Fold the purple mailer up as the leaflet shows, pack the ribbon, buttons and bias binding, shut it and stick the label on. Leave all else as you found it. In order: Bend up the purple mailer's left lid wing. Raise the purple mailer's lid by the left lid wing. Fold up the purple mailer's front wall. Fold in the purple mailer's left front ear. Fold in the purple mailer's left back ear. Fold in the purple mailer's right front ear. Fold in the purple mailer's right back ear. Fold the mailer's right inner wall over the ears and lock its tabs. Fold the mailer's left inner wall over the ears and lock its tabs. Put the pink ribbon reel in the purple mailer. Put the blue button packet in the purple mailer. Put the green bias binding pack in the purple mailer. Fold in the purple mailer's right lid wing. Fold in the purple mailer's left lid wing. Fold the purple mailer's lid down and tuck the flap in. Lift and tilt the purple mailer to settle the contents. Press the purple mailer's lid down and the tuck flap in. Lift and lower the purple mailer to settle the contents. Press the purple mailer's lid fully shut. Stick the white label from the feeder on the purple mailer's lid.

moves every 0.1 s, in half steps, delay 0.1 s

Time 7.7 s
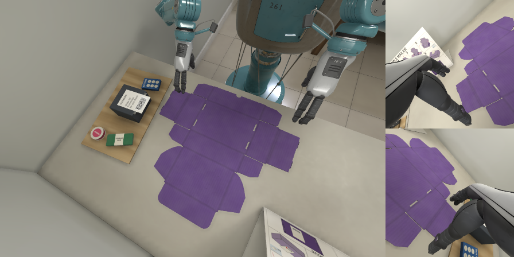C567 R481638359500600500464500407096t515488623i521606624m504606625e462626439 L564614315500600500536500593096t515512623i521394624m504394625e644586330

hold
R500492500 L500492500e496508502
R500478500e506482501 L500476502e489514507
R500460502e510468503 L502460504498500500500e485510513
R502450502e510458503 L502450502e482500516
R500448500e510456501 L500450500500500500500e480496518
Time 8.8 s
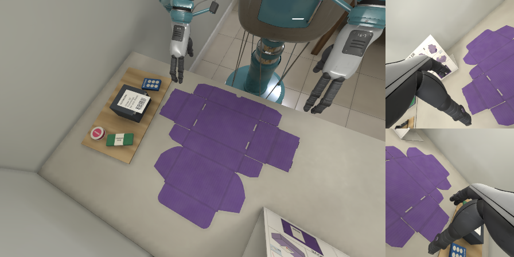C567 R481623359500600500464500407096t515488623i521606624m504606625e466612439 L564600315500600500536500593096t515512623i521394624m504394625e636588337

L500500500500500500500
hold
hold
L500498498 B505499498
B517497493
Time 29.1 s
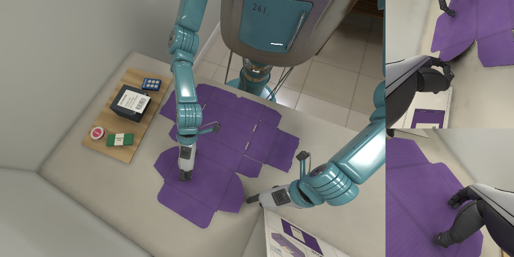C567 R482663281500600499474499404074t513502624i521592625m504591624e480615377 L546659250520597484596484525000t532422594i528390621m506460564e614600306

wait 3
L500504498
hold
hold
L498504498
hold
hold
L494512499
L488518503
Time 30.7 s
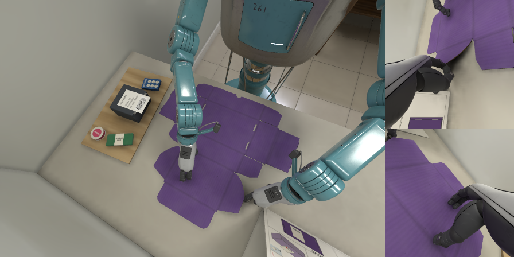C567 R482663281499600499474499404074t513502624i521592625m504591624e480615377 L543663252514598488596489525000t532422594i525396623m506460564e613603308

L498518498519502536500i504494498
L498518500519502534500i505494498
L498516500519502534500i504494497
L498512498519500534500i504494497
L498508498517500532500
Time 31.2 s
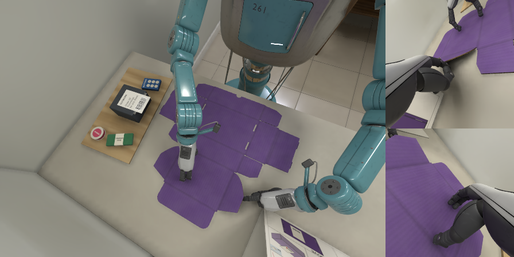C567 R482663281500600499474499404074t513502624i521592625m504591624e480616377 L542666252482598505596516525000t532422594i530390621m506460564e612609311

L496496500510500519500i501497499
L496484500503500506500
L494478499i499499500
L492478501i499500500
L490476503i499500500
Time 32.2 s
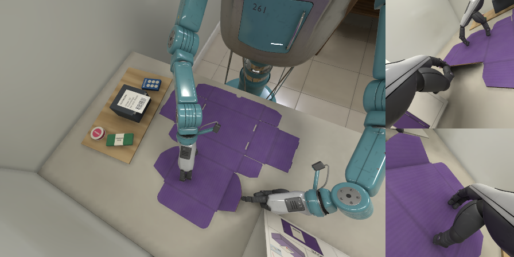C567 R482663281500600499474499404074t513502624i521592625m504591624e480616377 L542660252471595511593525527000t532422594i528389621m506460564e615608310

L516500503512478483500i500501500e537488495
L514500503512480483500
L508500501507488489500
hold
hold
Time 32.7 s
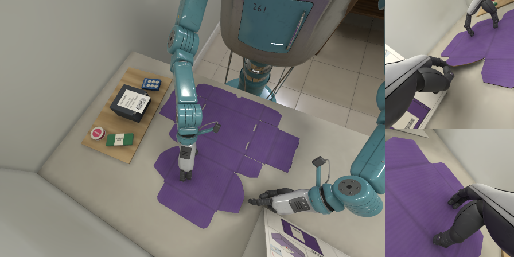C567 R482663281500600499474499404074t513502624i521592625m504591624e480615377 L546659254482597515590510542000t532422594i529390621m506460564e621606309

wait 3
L498502498
hold
hold
R508504527i500501500m500502501 L498506504508488501500
R522480548t502497500i500502500m500504501 L497510512514476501500
R536476566t501494501i500503501m500503501e473534552 L498510518518472502500
R547482579t500495500i500503500e477536556 L498510518518472504500
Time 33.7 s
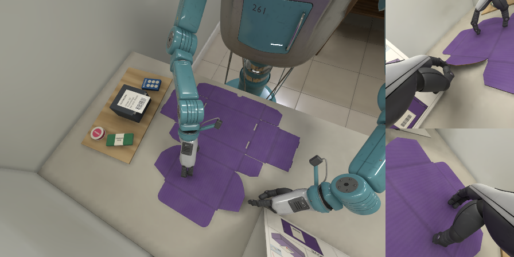C567 R485661287500600500473500404078t515501624i521593625m504594625e476620384 L546661255480596519585508552000t532422594i529390621m506460564e624607310

R552496587i500502500e486540559 L497512514517476508500
R552498587e493538558 L493514513519478512500
R554498587e497534554 L493514513521478516500
R554500587e501530552 L493514511520478518500
R552500587502502500500e505528551 L493514511519478516500
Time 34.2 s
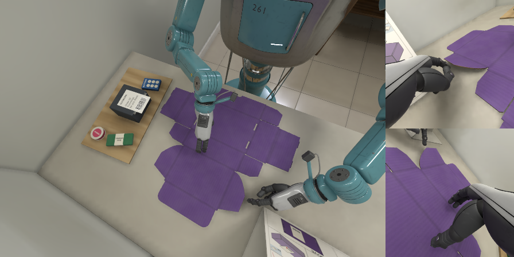C567 R499659310500600500473499404084t515497624i521596625m504596625e474630399 L544663259465589530570504571000t532422594i529390621m506460564e627611313

R552500587e508526547 L493514513519478516500
R552504587504502498500e510524545 L493516513519478516500
R547512581506500499500 L493514511517480516500
R528520549 L495508508511488509500
R508526517
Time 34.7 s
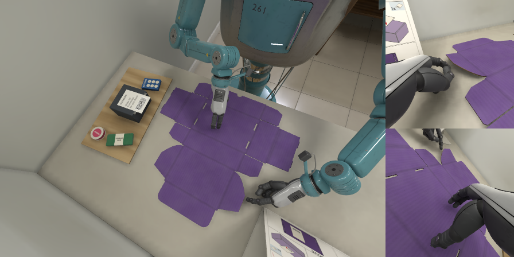C567 R513661332500600502472502404084t515497624i521596625m504596625e477636410 L541666263447577535555500583000t532422594i529390621m506460564e629616317

R502530502502500498500
R500526500 L500502500500500500500
R500524502
Rm501503501
Rm501503502
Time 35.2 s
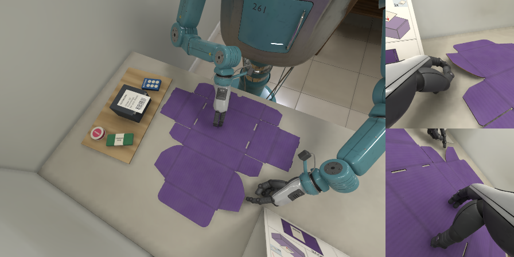C567 R513664332500600499472499404083t515496624i521596625m503594624e477637412 L541666263446577535555499584000t532422594i529390621m506460564e629616317

Rm501504502
R500522504t500501500i500501500 L498502500500500502500
R500524504506500499500m501505502 L487504511505500511500
R500526504504500498500 L478508524510500517500
Rt501502501m501506503 L473508530512500519500
L471506531510500517500
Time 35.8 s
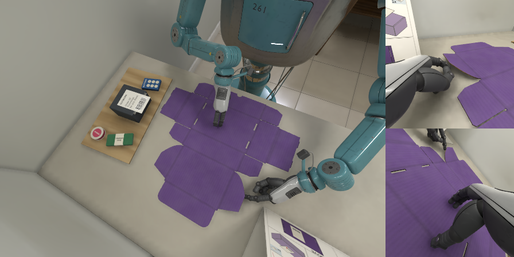C567 R513664332500600498472498404084t515496624i521597625m504594624e477637412 L538667267440570539555500584000t532422594i529390621m506460564e628619320

Rm502507502 L471504531507500511500
Rm502508502 L471502531505502507500
R500528504506498499500m502509502 L477496526504504504500
L486486519503504506500i501500501
Rm502510501 L497468514509506513500i502501501
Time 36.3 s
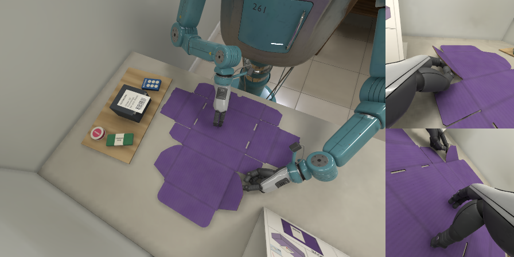C567 R513663332499600498472498404084t515496624i521597625m504594626e477637412 L532666275435562543556500583000t532422594i527389621m506460564e627622323

Rt501503500 L505452515512510523500
Rm502511501 L510448519509512529500
L514450523505514531500i503503501
Rt501503501m502512501 L518454524504522522500i504503501
L522458522503532514500i504502501
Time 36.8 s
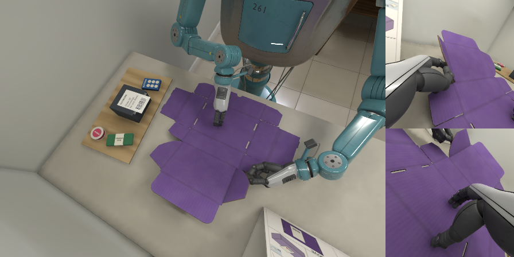C567 R513663332499600498472498404084t515497624i521597625m504594626e477637412 L534654280428544553562506578000t532422594i527388621m506460564e631625326

Rm502513500 L522464518501536508500
L522470518498538504500i504504501
L520474518496538500500e489472467
R500528502 L520476518494538497500
L520480518492538495500
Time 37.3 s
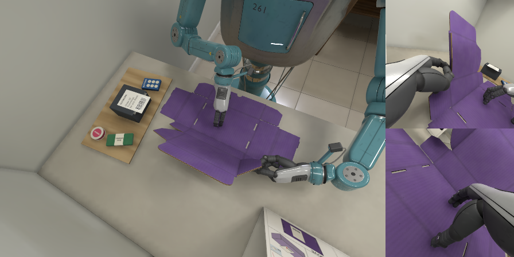C567 R513663332500600499472498404086t515497625i521597625m505599625e477637412 L542645286445542572582509556000t532422594i529390621m506460564e629619320

L520482520491538493500i503502500
Ri500498501m500501501 L522486524485534489500
Rt501508501i500494501m499496501 L523490530481530486500
Rt501514501i499491501m499493500 L525494536479526486500i501500500
Rt501518502i499490501m500492501 L526498541477520486500
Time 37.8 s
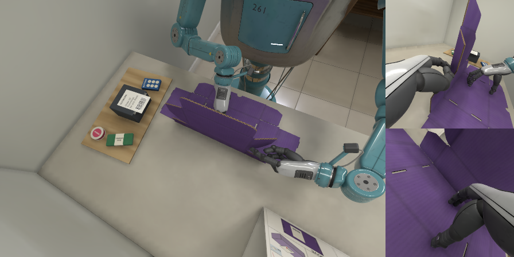C567 R513664332500600499473499404086t514497624i521594626m504601625e477637412 L549642292471555578595507530000t532422594i531392621m506460564e631614316

Rt502517502 L529506551475512486500
Rt502515502i500493501 L529512555475506486500i499500500
Rt501512501i500495501m500495501 L519510538485502493500
Rt501510500i500496500
L500502500500502500500
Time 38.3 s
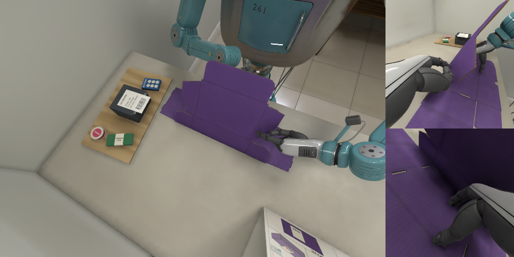C567 R513663332501600499473499404080t514501625i521592626m504599625e477637412 L556644303482571568597502523000t532422594i529390621m506460564e643612319

Rt501508501i500497500 L497500494502502500500i500501501
Rt502506501i500498500 L483496470514500505500
Rt502504500i500501500 L469492445525496510500
Rt502501500i500502500m500496500 L463496442527490515500i499501500
Rt501500500i500503500 L466504455525482514500
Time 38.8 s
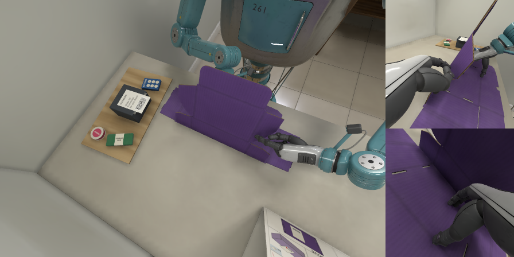C567 R513663332500600499473499404079t514501625i521591626m504599625e477637412 L552642296477561576597504525000t532422594i529391622m506460564e632614316

Rt501500500 L471510463521476514500i499500500
Rt501499500i500504499 L473514467517472512500
Rt501498500 L474518473513468509500e503518514
Rm500499500 L474520477509466507500t500500501
Rt501498500m500499501 L478522478508466505500i500499500
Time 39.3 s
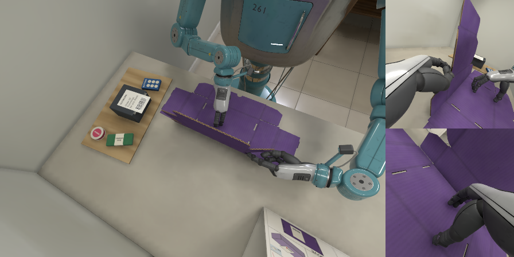C567 R513663331501600499473499404080t514500624i521594625m504597624e477637411 L543644287453545576587509549000t532421594i528391622m506460564e629618319

L484522476506466505500t500501501
L515520467504472504500
Rt501498500i500501500 L550516457502480502500
L575508451
L581500455500500500500
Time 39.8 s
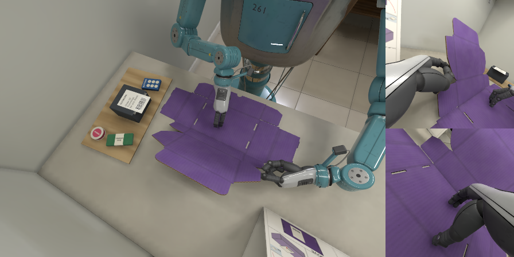C567 R513663331500600499473500404081t514500624i521595625m504597624e477637411 L547648278434540564572509569000t532422595i528390622m506460564e633621323

L553498473
hold
hold
hold
R499526508 L498498498
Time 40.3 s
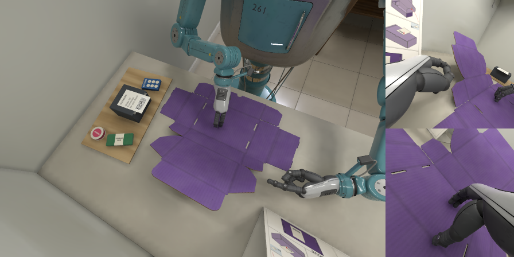C567 R513663331500600499473500404081t514500624i521596625m504597624e477637411 L556648273435540564573510568000t532422595i528390622m506460564e634619321

R499516508e530508527 L498488498e485500507
R499500508e561504540 L500472500e468496517
R499482506e572492541 L500464502e460486520
R500472502t500498500e569486531 L500468502e460482516
R500482500e566494522 L500486500e463490511
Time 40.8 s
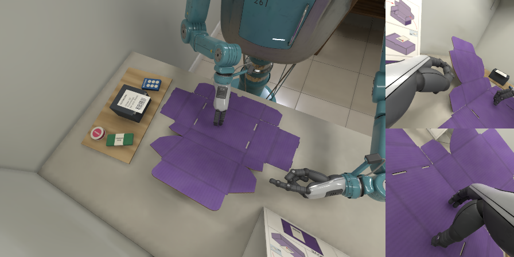C567 R513660333500600501473501404083t515498624i521596625m504596625e491636418 L556641273435540564573510568000t532422595i528390622m506460564e627617325

Re549504515 Le475500506
R498502500 L498502500
hold
R500500500
hold
B496499498
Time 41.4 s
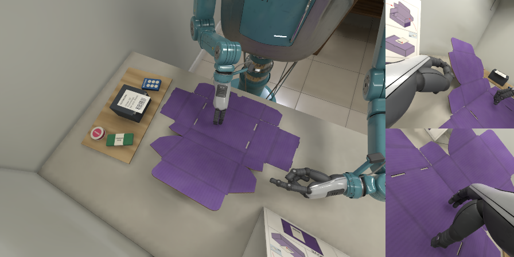C567 R513659333500600501473501404084t515497624i521596625m504596625e497636420 L556641273435540564573509568000t532422595i528390622m506460564e624617326

B486497494
B476496491
B477496491
B488498495
hold
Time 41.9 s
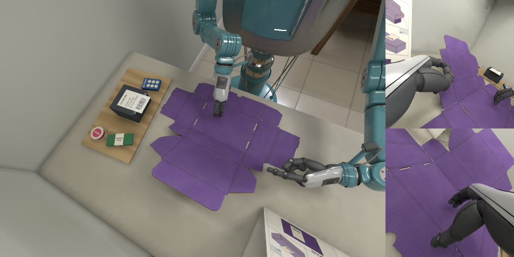C567 R514659343500600500470500405084t515497624i521596625m504596625e499636431 L555640283436540566574510566000t532422595i528390622m506460564e624617333

L499506494
hold
hold
hold
hold
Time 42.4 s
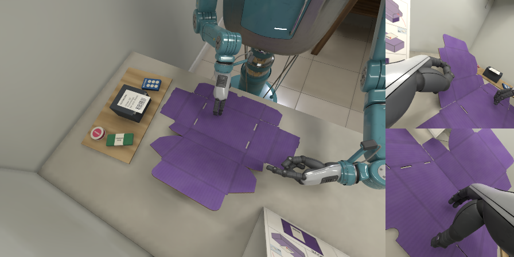C567 R513659342500600501470501405084t515497624i521596625m504596625e499636430 L555641282436540566574509566000t532422595i528390622m506460564e624617333

R495498487500484500500i500499500e467492489 L517498512489508493500
R490496477500468500500t501508501i500494501m500497500e438482478 L534494525475516488500
R487496473500464500500t501502500i500497500m500498500e438478476 L539494530469518485500
R489498473500464500500t501506501i500496501m500498500 L539494530471518483500
R489496473500462500500t501515500i500490500m500494500 L539494530471518483500
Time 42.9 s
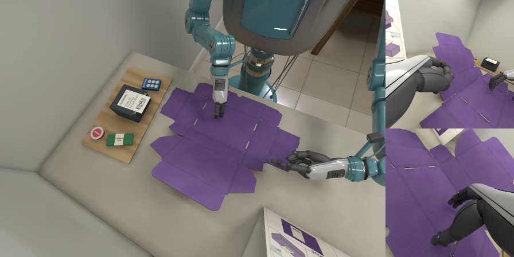C567 R511659338500600501491501400077t515501625i521592626m504594625e488632425 L562640287447557563582513556000t532422595i528390622m506460564e633617335

R489496473500462498500t500501500i500499500m500499500 L539496530471520485500
R489496473498464498500t500507500i500496500m500496500 L539496530471520485500
R489498471498464500500t499491499i500507500m500503500 L537496530471518483500
R489498473500462500500m500502500 L535496535471518483500
R489496473500462500500i500505499 L530498543471518483500
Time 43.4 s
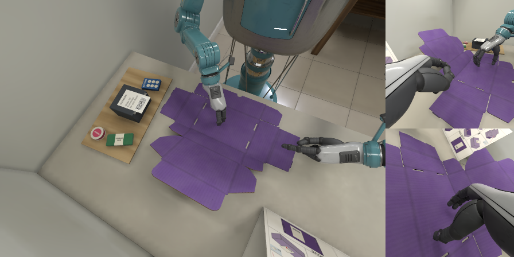C567 R509658330500600500526500403070t515506625i521590626m504592625e479626418 L573640294468579552592513538000t532422595i528390622m506460564e645616339

R489496473500464500500 L515502558471514483500
R491498471500464500500 L497506572473510483500
R495500471500462500500 L474510584481506484500
R499504472500462500500 L453514590487500487500
R511512469502464500500 L443516593489498489500
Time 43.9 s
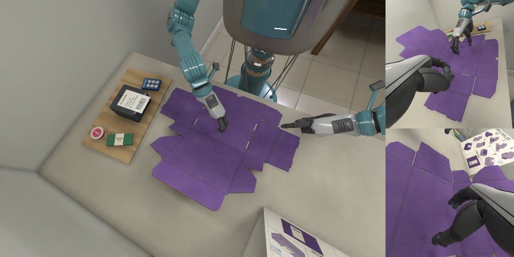C567 R506658323499600501558501418077t515501624i521593625m504593625e475619408 L573642312486593534596505526000t532422595i528390622m506460564e654617348

R521520470502466502500 L441516595489496489500
R518526482502478502500 L441516593491496489500
R507528495 L443516593491496489500e457538526
R500528500 L443516593491496489500e447542531
R500524502 L441518593491496489500
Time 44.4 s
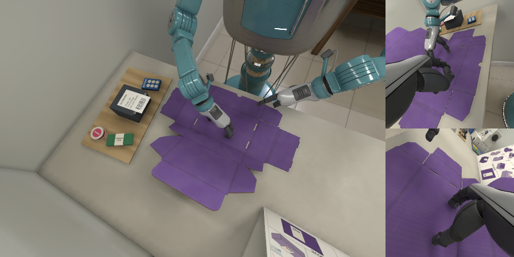C567 R509663317499600502573502432077t515501624i521593625m504592625e479617401 L558647337495597524595497530000t532422595i528390622m506460564e646626355

R498524504 L443520591491496489500
L450528586493496487500
R498522504m499503502 L469554571503498486500
Rm499504502 L487572553513498487500
L498552526511500493500
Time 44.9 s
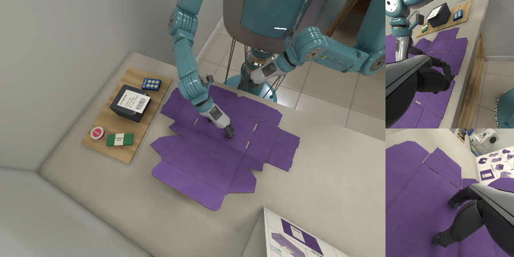C567 R510663317500600500573500432076t515500624i521592625m505591624e479617401 L547657360506597522594487533000t532422595i528390622m506460564e634634365

Ri501502501m499505502 L499518506
Rm499506502 L500502498
Rm499507502
hold
Rm498507502
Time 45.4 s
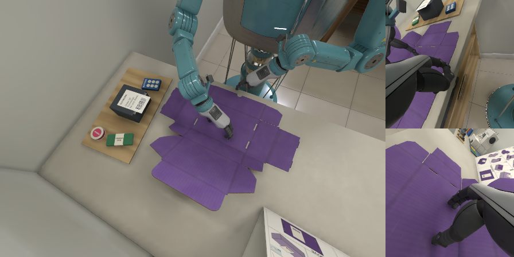C567 R510663317500600499573499432077t515500624i521593626m505591625e479617402 L547661362508597525593484532000t532422595i528390622m506460564e634634366

Ri500502499m498508502 L500500496
Rt501500500 L500498496
Ri500501499m498509502
Ri500499500
Rm498510501
Rm498511501
R498524504 L498508496500500498500
R498526504504502502500m497511502 L495520491
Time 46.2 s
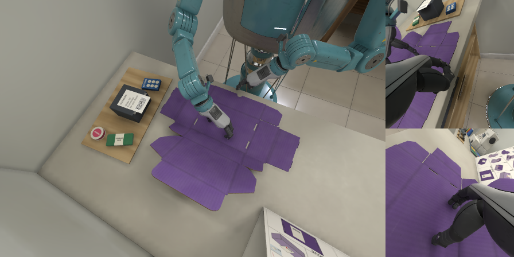C567 R510663317500600499573499432077t515500624i521593625m505591625e479617402 L547661362508597525593484532000t532422595i528390622m506460564e634634366

R498526504502502500500m497512502 L489522485502498498500
L486512479
Rm498510500 L488506479494500503500i500499499
L495510487479500510500i499498499
Rm499508500 L500512496468498515500i498496499
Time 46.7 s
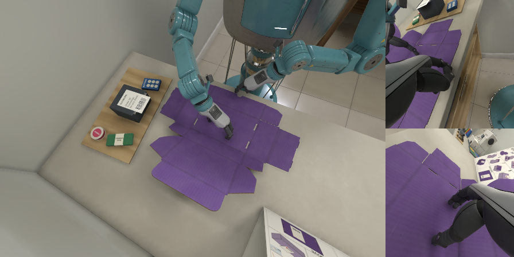C567 R510663317500600498573498431080t515500624i521593625m503596626e479617402 L545664359505598519594489532000t532422595i532397623m506460564e634634366

Rt501501500 L502512498464496517500i498494498
Rm500506500 L502510496464496517500i497493498
Rm500505500 L502508496464498517500
Rm500504500 L501502494464498517500i495491497
Rm500503501 L499496492464498519500i496491497
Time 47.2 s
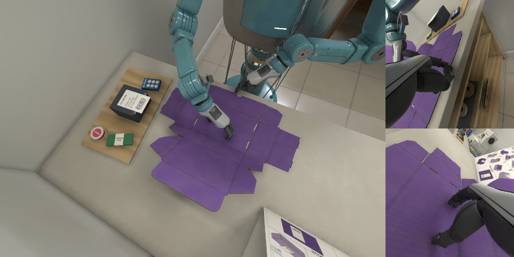C567 R509663317500600498573499431080t515500624i521593625m503597625e479617402 L545666359489599488594514532000t532422595i532396623m506460564e645632376

Rm501502501 L497488490470498515500i496490496
Rt501501501m501501501 L495478489i495489496
Rm501500501 L493472485i495488496
Rm502499501 L492468483498496502500i495486495
L490466479i494486495
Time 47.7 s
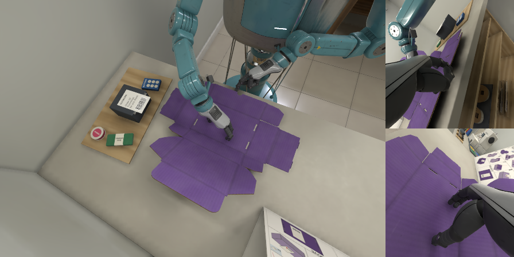C567 R509663316500600498572499431081t514500624i521593625m503597625e479617402 L545661358483595476593524529000t532422595i531394623m506460564e647632379

Rt501505500i500497500m501499500 L488466477i493486494
Rt501511501i500493501m501497501 L487470471500498500500
Rt502518500i500489500m501494500 L483476462502502498500i495489495
Ri500491501 L485484466502504498500
Rt502515500i500493500 L492494481502502498500
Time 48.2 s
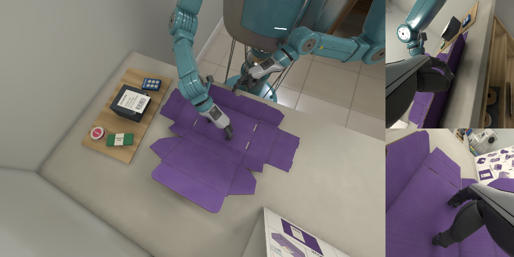C567 R509663317500600499572499431075t514502624i521589626m504595625e479617402 L542654352482596477593524527000t532422595i525384619m506460564e643633372

Rt502509500i500497500m500495500 L497498492i497495497
Rt501504501i500499500 L499498494i498496498
Rt501501501i500501500m500498500 Li498497498
Rt501499500i500502500m500499500 Li499500500
Rt501498500i500503500 L493496485502500498500i499499499
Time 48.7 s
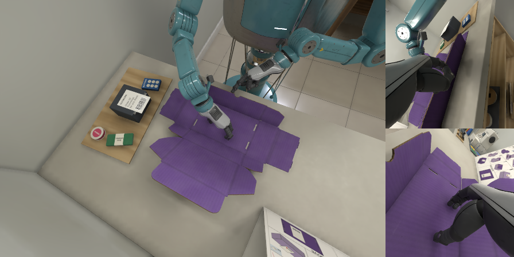C567 R510663317499600499573500431069t514506625i521588626m504592625e479617401 L541654351483596477594523526000t532422595i525383618m506460564e642633371

Rt501497500m500501500 L483490462509506493500i500499499
Ri501504500 L475486441515510489500i501500500
L472490433519514488500
Rt501496500 L472498433519516488500i501500500
L472506435519516488500i501500501
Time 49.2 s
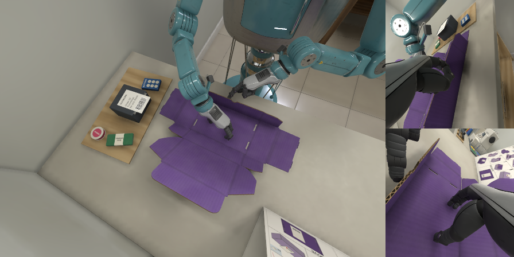C567 R510663317500600499573500431070t514505624i521588626m504592625e479617401 L536652339489599491598512517000t532422595i528386619m506460564e633630353

L472516439517512490500i501501501
L473528445i501502501
L480530458i500502501
L490518477i499502501
L497510490500498498500i497501501
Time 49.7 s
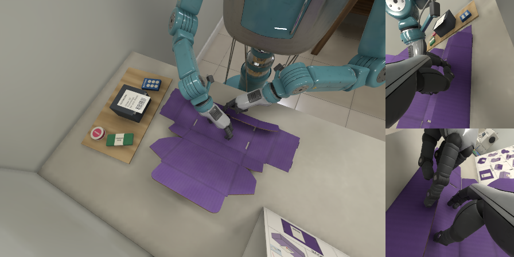C567 R510663317500600499573500431070t514505624i521589626m504592625e479617401 L531656329492600499599508512000t532422595i532390621m506460564e626627345

Li497501500
Li496500500
Ri500504500
L505502507498496496500
L519486532494492497500i495499500
L529476555490488501500i495500500
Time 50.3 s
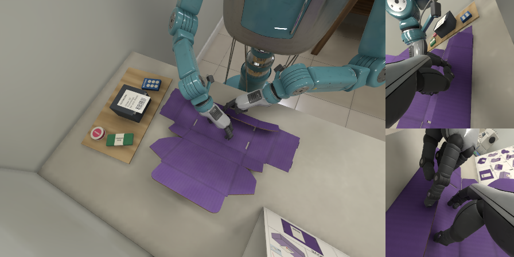C567 R510663317500600499573499431070t514505624i521589626m504593625e479617401 L531655330491600499599509512000t532422595i530390621m506460564e628627347

R497528508502500500500 L532482567483484506500i496501500
L536498568483480510500
L544512564487476513500
L552516545499476512500i501500500
L557516515517482510500i503500500
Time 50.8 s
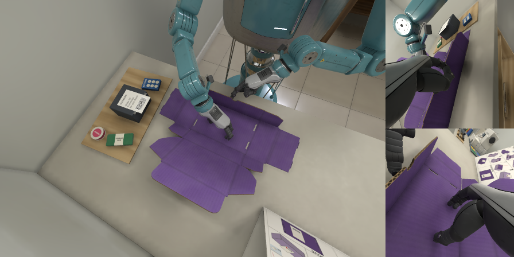C567 R510663317500600499573499431071t514505624i521589626m504593625e479617401 L542654347484598485594519528000t532422595i526390621m506460564e643631367

L559516490529486509500
L558514479533488507500
L558512477534488505500
L559512475534488505500
L557514475533486507500
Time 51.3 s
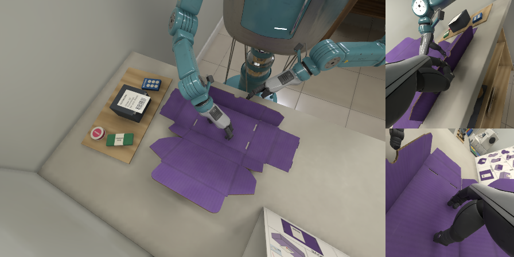C567 R510663317500600499573499431071t514505624i521589626m504593625e479617401 L557657345478597508588516545000t532422595i529390621m506460564e662620365

L553516475533484511500
L549518474531482513500
L547518474527480515500
L542520476523476516500
L538520476520476518500
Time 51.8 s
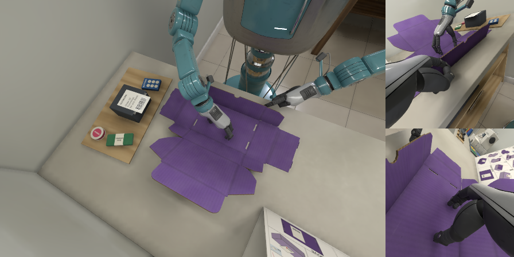C567 R510663317500600499573499431071t514505624i521589626m504593625e479617401 L571661339463588530578511562000t532422595i529390621m506460564e675607363

L536520475518476518500
L534522475518474518500
L528520481515478513500
L515510487507488507500
hold
